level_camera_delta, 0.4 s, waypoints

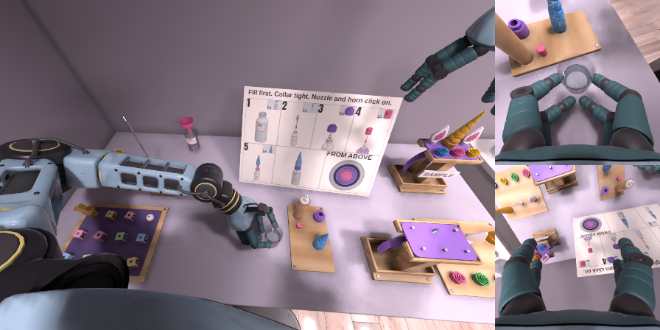R 362 195 309, 0 100 0, -96 0 29, 112, tips 19 -66 131, 19 66 131, -19 66 131, -19 -66 131. L 47 526 176, 61 74 -27, -40 0 -92, 38, tips 19 26 131, 19 -28 131, -19 -10 127, -19 10 127. Base. Head 17 52. Camera 558, 0 79 62, 100 0 0

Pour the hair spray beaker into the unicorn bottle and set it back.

R500500500500500500500 L491460523494484503485t500488497i500520495m500501500r500500500 B500500500
